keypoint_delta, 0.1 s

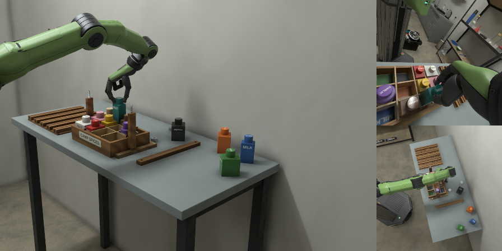R -251 398 1487, 0 100 2, -100 0 -1, 23, tips 15 27 124, 25 64 125, 6 65 125, -10 43 55. Base. Camera 557, 1 32 95, 100 -4 0

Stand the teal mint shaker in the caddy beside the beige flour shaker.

R500522501485501500514500500t501512497i498495499m500493497r500500500 B500500500
